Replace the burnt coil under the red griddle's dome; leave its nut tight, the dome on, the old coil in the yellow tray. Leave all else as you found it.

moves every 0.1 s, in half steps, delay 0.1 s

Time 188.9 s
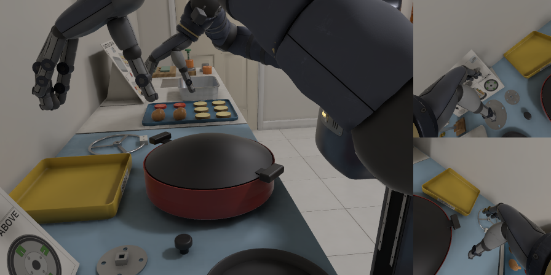C521 R473545444500600500400500497096t515488623i521606624m504606625r487607622l472604602e513521521 L466524345500600500600500503096t515512623i521394624m504394625r487393622l472396602e536520295

hold
B500500502
B500500508
B500500517
B500500526
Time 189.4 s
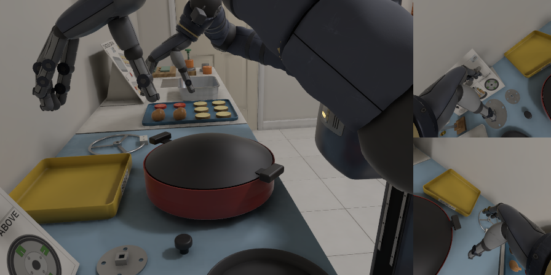C521 R472545441500600500400500495096t515488623i521606624m504606625r487607622l472604602e511521519 L468524342500600500600500505096t515512623i521394624m504394625r487393622l472396602e539520294

R500500496 L502500496 B500500534
B500500542
B500500549
B500500555
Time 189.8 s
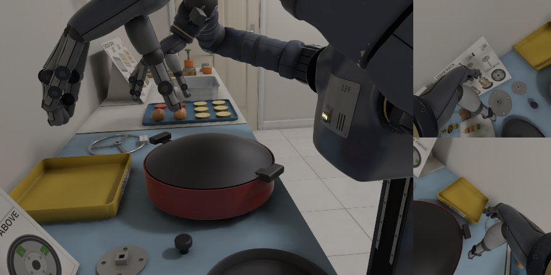C521 R470545425500600500401500483096t515488623i521606624m504606625r487607622l472604602e499521507 L478524326500600500599500517096t515512623i521394624m504394625r487393622l472396602e555520288

L502500498 B500500561
B500500566
R502498498 B500500571
B500500575
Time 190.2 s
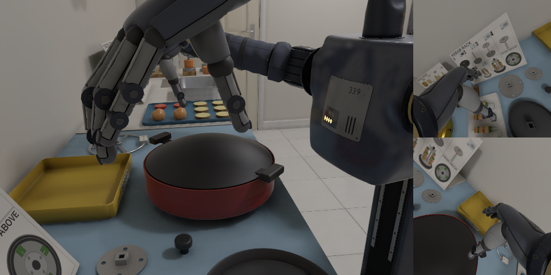C521 R472545400500600500407500464096t515488623i521606624m504606625r487607622l472604602e483521486 L499524305500600500593500536096t515512623i521394624m504394625r487393622l472396602e581520282

B500500579
R500500500 B500500581
B500500582
B500500583
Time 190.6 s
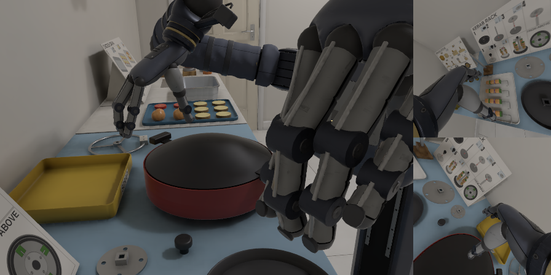C521 R480545370500600500418500442096t515488623i521606624m504606625r487607622l472604602e470521456 L529524284500600500582500557096t515512623i521394624m504394625r487393622l472396602e615520282

L502500500 B500500583
B500500582
B500500579
B500500576
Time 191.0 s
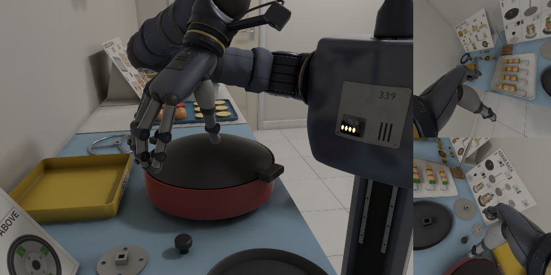C521 R495545343500600500435500424096t515488623i521606624m504606625r487607622l472604602e465521424 L565524271500600500565500576096t515512623i521394624m504394625r487393622l472396602e648520290

B500500573
L498498502 B500500569
B500500563
B500500557
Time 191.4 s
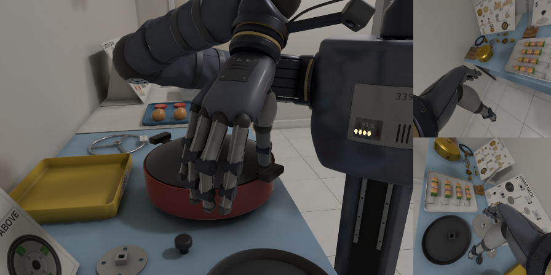C521 R513545323500600500452500412096t515488623i521606624m504606625r487607622l472604602e467521396 L596524268500600500548500588096t515512623i521394624m504394625r487393622l472396602e673520304

B500500550
B500500543
R498500502 L498500500 B500500535
B500500528
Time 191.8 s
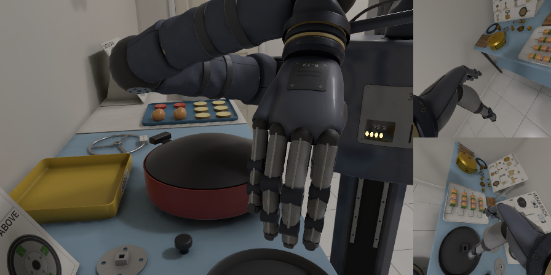C521 R527545313500600500464500407096t515488623i521606624m504606625r487607622l472604602e471521379 L616524269500600500536500593096t515512623i521394624m504394625r487393622l472396602e688520315

B500500520
B500500511
R498500502 L496500500 B497500503
B487500500
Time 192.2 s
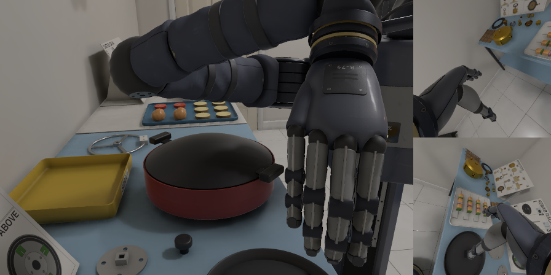C521 R531546310500600500468500405096t515488623i521606624m504606625r487607622l472604602e472521374 L622524270500600500532500595096t515512623i521394624m504394625r487393622l472396602e692520319

B472500499
L503494510 B458500500
B449500500
B448500500
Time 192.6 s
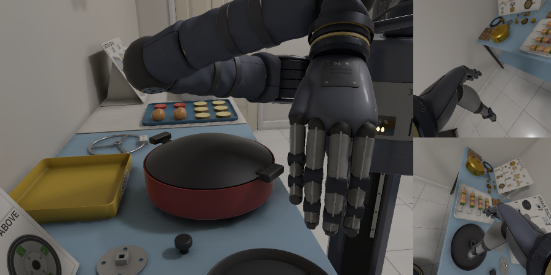C521 R536545326500600500468500405096t515488623i521606624m504606625r487607622l472604602e477521390 L627524286500600500532500595096t515512623i521394624m504394625r487393622l472396602e697520334

B455500500
B468500500
B485500500
B496500496
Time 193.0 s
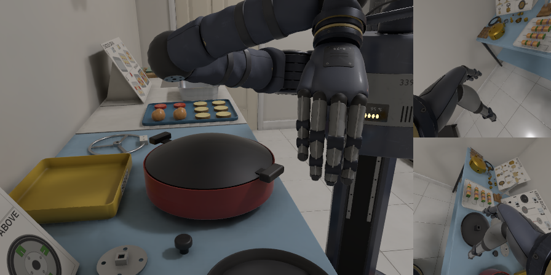C521 R541545340500600499468499405096t515488623i521606624m504606625r487607622l472604602e482521404 L632523300500600499532501595096t515512623i521394624m504394625r487393622l472396602e702520348

B499500488
B497500477
R498498506 B495500467
L498496506 B492500457
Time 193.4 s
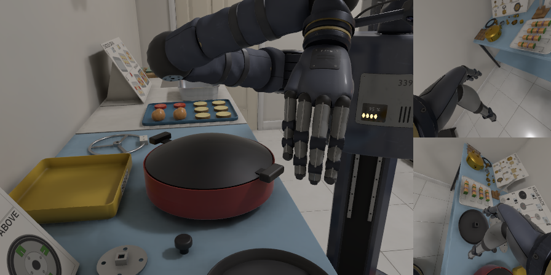C521 R535545345500600500462500407096t515488623i521606624m504606625r487607622l472604602e480521413 L623524299500600500538500593096t515512623i521394624m504394625r487393622l472396602e696520343

B491500449
B490501441
L498500500 B489501435
R498498504 B488501429
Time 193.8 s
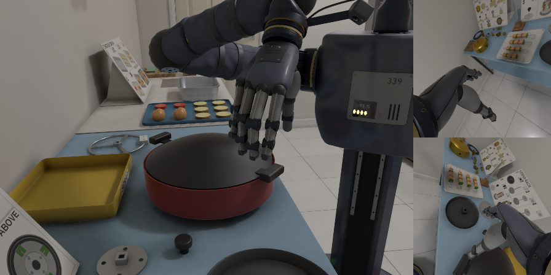C521 R519546363500600500447500415096t515488623i521606624m504606625r487607622l472604602e478521439 L598524302500600500553500585096t515512623i521394624m504394625r487393622l472396602e678520333

B487501425
L500498502 B486501422
B486501421
B486501420
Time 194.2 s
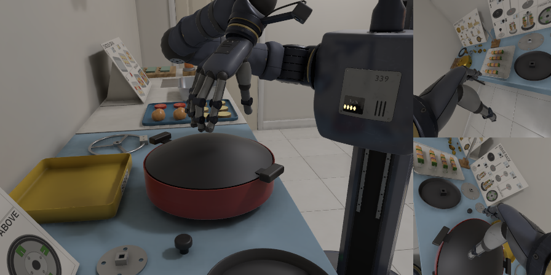C521 R505545392500600500429500430096t515488623i521606624m504606625r487607622l472604602e482521475 L567524314500600500571500570096t515512623i521394624m504394625r487393622l472396602e652520325

L500500500 B486501420
B486501423
B487501427
B488501432
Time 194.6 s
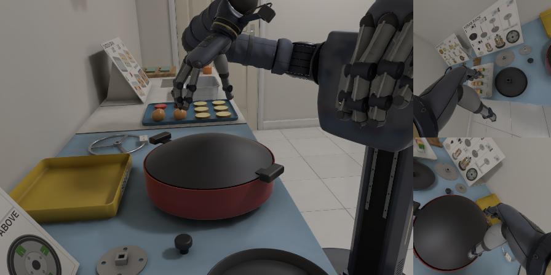C521 R497545423500600500414500448096t515488623i521606624m504606625r487607622l472604602e494521509 L540524333500600500586500551096t515512623i521394624m504394625r487393622l472396602e625520324

B489501437
R500500498 B491501445
L502500500 B492501453
L502500498 B493501462
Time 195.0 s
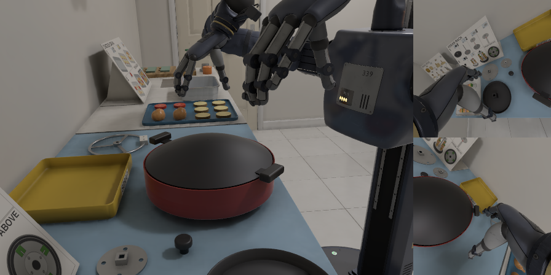C521 R496545446500600500407500464096t515488623i521606624m504606625r487607622l472604602e508521532 L523524350500600500593500536096t515512623i521394624m504394625r487393622l472396602e605520327

R502500496 B495501471
B497500482
L500500496 B499500492
L502502496
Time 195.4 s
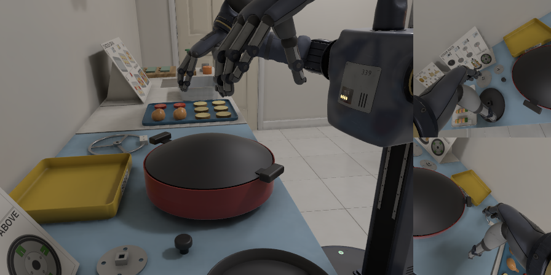C521 R497545454500600500405500470096t515488623i521606624m504606625r487607622l472604602e514521539 L518524357500600500595500530096t515512623i521394624m504394625r487393622l472396602e598520328

R500500498
L500500500
hold
hold
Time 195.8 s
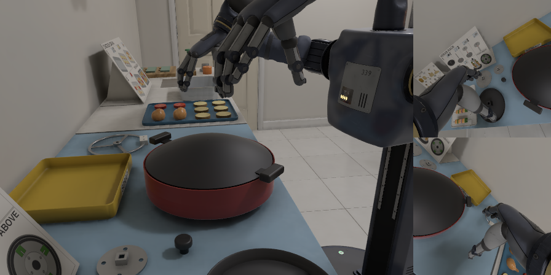C521 R497545453500600500405500470096t515488623i521606624m504606625r487607622l472604602e514521538 L518524356500600500595500530096t515512623i521394624m504394625r487393622l472396602e598520328

hold
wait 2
Li501500500m501500500r500516501l500505502
Li502500500r500543492l502529507
Li502500500m502500500r502562465l506558491
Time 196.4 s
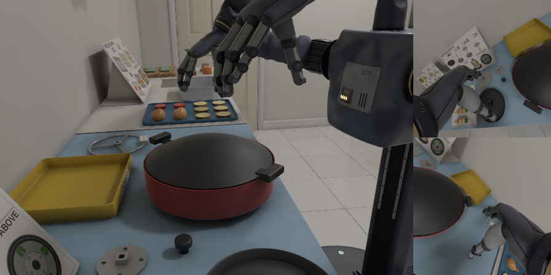C521 R497545453500600500405500470096t515488623i521606624m504606625r487607622l472604602e514521538 L518524356500600500595500530096t515512623i522395624m504394625r487403623l472400604e598520328

Lr503548448l507558463
Ll505532455
Lr501503480l501507467
Lr500500495l500500489
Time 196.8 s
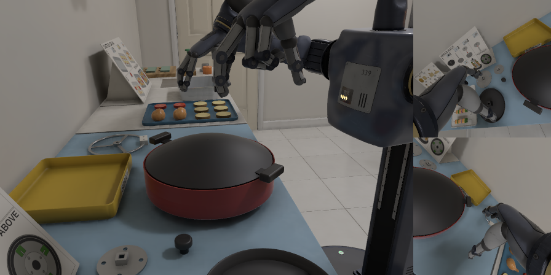C521 R497545453500600500405500470096t515488623i521606624m504606625r487607622l472604602e514521538 L518524356500600500595500530096t515512623i523394624m506394625r490461572l479462568e598520328

Lr500499496l500500495
hold
Ri501500500m501500500r500484501l500495502 Lr500500498
Ri502500500r500456492l502471507 Lr500500499
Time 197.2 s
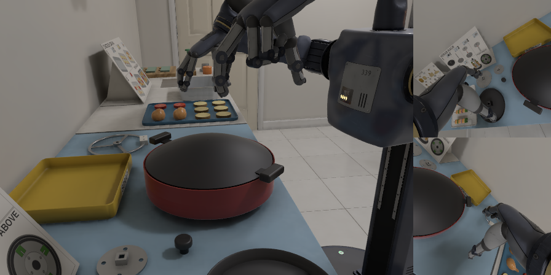C521 R497545453500600500405500470096t515488623i521606624m504606625r487606622l472604602e514521538 L518524356500600500595500530096t515512623i523394624m506394625r490460567l478461560e598520328

Ri502500500m502500500r502438465l506442491
Rr503453448l507442463
Rr502479458l505468455
Rl501493470
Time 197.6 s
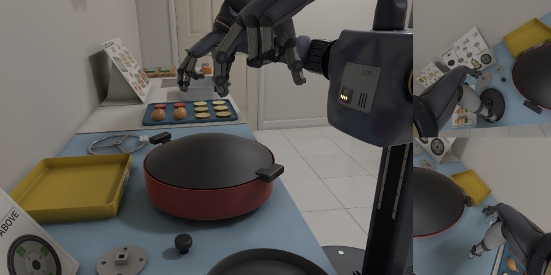C521 R497545453500600500405500470096t515488623i523606624m506606625r490540580l479539582e514521538 L518524356500600500595500530096t515512623i523394624m506394625r490460566l478461560e598520328

Rl500500490
Rt500502501i501496501m500498500r500501496l500500494 Lt500498501i501504501m500502500
R489504491500494500500t500511501i500486501m500489500 L503512510500494500500t500490501i501514501m500511500
R473508478500484500500t500511501i500486501m500488500 L509528521500484500500t500489501i500514501m500512500
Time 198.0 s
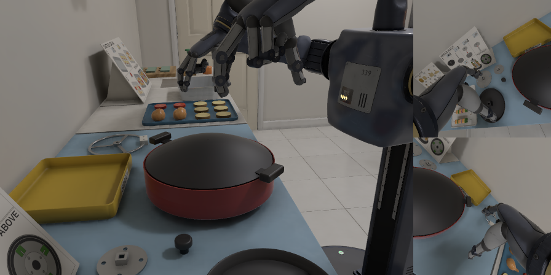C521 R496545453500600500405500469096t515489623i524603625m506605625r490540568l478539561e513521538 L518524357500600500595500531096t515511623i524397625m506395625r490460566l478461560e598520328

R456514463500476500500t500513501i500489500m500488500r500500499 L514546533500476500500t500486501i500511500m500512500
R443516454500470500500t500505500i500496500m500495500 L519558543500470500500t500495500i500504500m500505500
R437520448500464500500t500505500i500498500m500495500 L521566549500466500500t500495500i500502500m500505500
R433520446498464502500t500504500i500499500m500498500 L521568551500464500500t500491500i500504500m500505500r500500499
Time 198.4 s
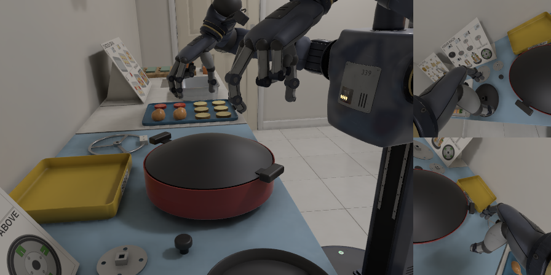C521 R486548445501600501413501451073t515502625i523589626m506592625r490540566l478539559e511525533 L521535364500600500587500549073t515498625i524411626m506408625r490460566l478461560e597523328

R433520446498464502500t500518500i500491500m500491499r500500498l501500499 L521568553500462498500t500499500i500501500m500502500r499500500e475486512
R435520448498464500500t500504500i500499500m500498500r500500499l501500500 L521566553500464498500t500490500i500505500m500505500r500500499e479464517
R447524456498470500500t500497500i500502500r500500501 L517562543500470500500t500502500i500499500m501500500r500500501e483462517
R460530467498476502500r500500501l500500501 L514560531500476500500i500498500r501500500e485470515
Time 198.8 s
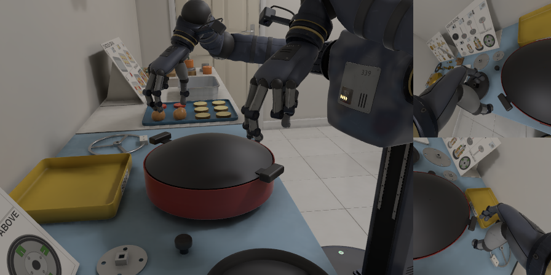C521 R472553433501600500429501430058t515512625i523585626m506586625r490540565l479539559e508530524 L526550376500600499571501570061t515490625i524415626m506413625r490460566l478461559e592518331

R475536480500486502500 L509554519502486498500m500498500e491480509
R491540491 L503546508e498496502
R498528498498498502500 L502530502r499500500
L502512500500500500500
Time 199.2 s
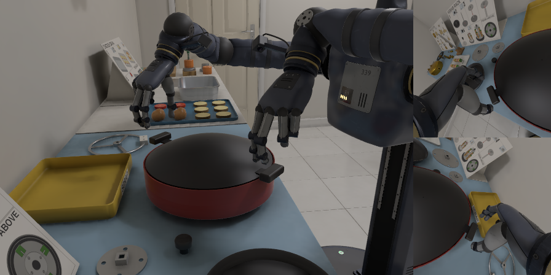C521 R468561430501600501435501424068t515505625i523588626m506588625r490540566l479539560e508534522 L527561379500600500565500576067t515494625i524412626m506412625r491460566l478461559e591516332

hold
hold
hold
R500514500t500501500i500499500m500498500 L498514500t500499500i500501500m500502500
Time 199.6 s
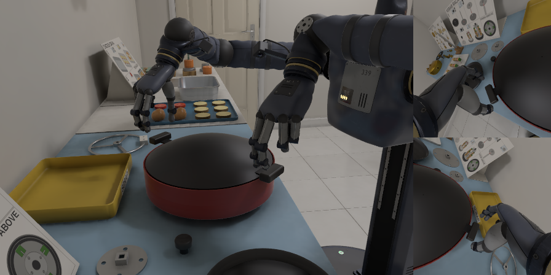C521 R468562430500600500435500424068t515505625i523588626m506588625r490540566l479539560e508534522 L527562379500600500565500576068t515494625i524412626m506412625r490460566l478461560e591516332

R500528500t500504500i500498500m500497500 L498528502t500496500i500502500m500503500
R500534500t501519499i500491500m500490499r500500498l500501498 L500534502t501483499i499508500m500508499r500499498l501499498
R500532498t500505500i500498500m500497500r500500499l501500500 L500530502t500496500i500502500m500503500r501500500l501500500
R500528500t500496500i500501500m500502500r500500501 L500528500t500504500i500499500m500498500
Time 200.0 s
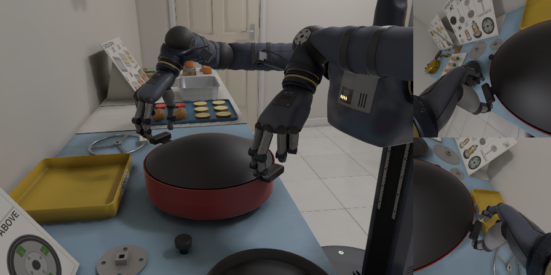C521 R468568430500600500435500424051t515516625i523583626m506581625r490540565l479539559e508537523 L527568379500600500565500576053t515486624i523417626m506418625r490460565l479461558e590519332

R500528500t500490500r500500501l500500501 L500526498t499508500r500500501
R498520498m500503500 L498518498
Rt500498500 Lt500502500
L502498502
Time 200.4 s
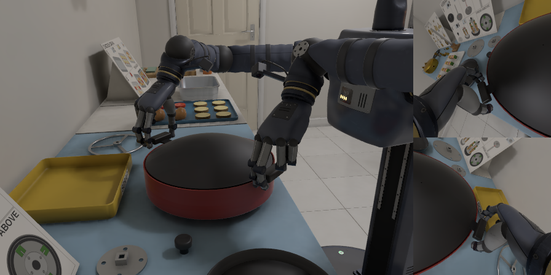C521 R467572429500600500435500424065t515506625i524586626m506586625r490540566l478539560e508539523 L527572379501600500565500576064t515493624i524414626m506414625r490460566l479461559e589521332

Rt500501500
Lt500499500
R500500500
Rt500503500i500497500m500496500 Lt500496500i500503500m500504500
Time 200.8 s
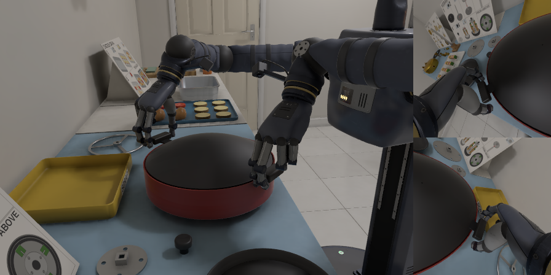C521 R468572429500600500435500424064t515507625i524586626m506586625r490540566l478539560e508539523 L527572379500600500565500576064t515493625i524414626m506414625r490460566l479461559e589521332

R502502500t500504500i500496500m500495500 L500502500t500496500i500504500m500505500
Rm500495500 Lt500496500m500505500
Rt500504500i500496500m500495500 Lt500496500i500504500m500505500
R498502500t500504500i500496500m501500500 Lt500496500i500505500m500505500
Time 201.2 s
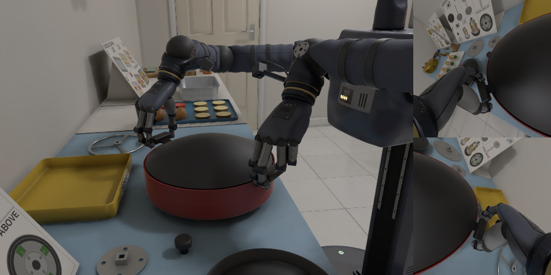C521 R468572429500600500435500424055t515511625i523582626m506581625r490540566l478539560e508539523 L527572379500600500565500576055t515489625i524418626m506419625r490460566l479461559e589521332

Rt500504500i500496500m500501500 Lt500501500i500505500m500505500
Ri500498500m500498500 Lt500501500i500500499m500501500
Rt500515498i499493499m500492498r500500498l501500498 Lt500489499i500504499m500505499r500500499l500500499
Rt501525495i499488498m500487497r500500497 Lt501476497i499509499m500509498r500500497l500500498
Rt502529494i499486498m500486497r500500497l501500497 Lt502469494i499514499m500513497l501500497
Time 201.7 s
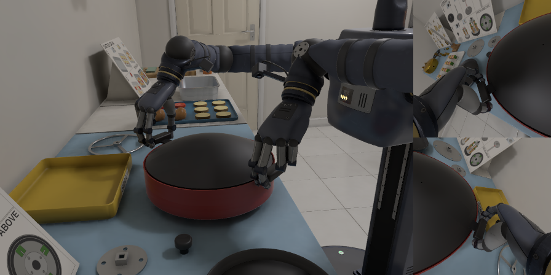C521 R468572429500600500435500424051t515514624i523580625m507580625r490540564l479539558e508539523 L527572379500600500565500576051t515487624i524421625m506421625r490460565l479461559e589521332

R500498500t502530493i499484497m499484496r500500497 Lt502471494i499513498m499514496r500500497
R500490500r500500497l501500498 L500492500t502470494i499516498m499516496r500500497l501500497
R500478500r500500497l501500498 L500480500t502470493r500500497
R500466500r500500497l500500498 L500468500r500500497l500500498
